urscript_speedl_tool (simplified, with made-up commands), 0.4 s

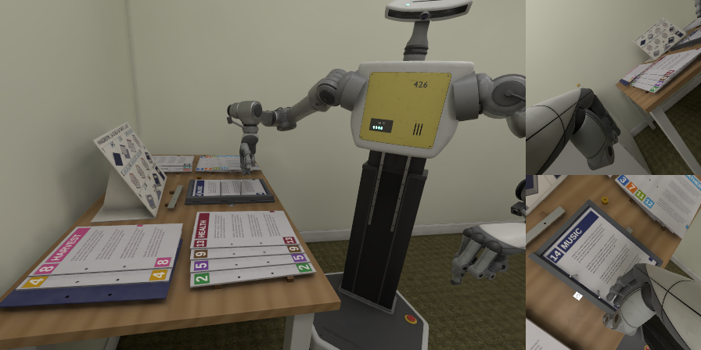R -45 304 983, 15 72 -68, -15 69 71, 23, tips 15 31 134, 26 70 136, 7 70 135, -11 43 71. L 374 307 389, -37 93 -3, 93 37 7, 0, tips 22 -48 87, 19 -51 134, 6 -47 80, -11 -43 72. Base. Camera 1180, 2 31 95, 100 -6 0

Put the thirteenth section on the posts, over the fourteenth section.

right: speedl(in_tool([0.028, -0.140, 0.168, 0.07, 0.05, 0.07]), a=5)
right: rq_move(197)
right: set_thumb([0.000, 0.000, 0.000])
right: set_index([0.000, 0.000, 0.000])
right: set_middle([0.000, 0.000, 0.000])
right: set_ring([0.000, 0.000, 0.000])
left: speedl(in_tool([0.000, 0.000, 0.000, 0.00, 0.00, 0.00]), a=5)
left: rq_move(255)
left: set_thumb([0.000, 0.000, 0.000])
left: set_index([0.000, 0.000, 0.000])
left: set_middle([0.000, 0.000, 0.000])
left: set_ring([0.000, 0.000, 0.000])
set_base([0.000, 0.000, 0.000])
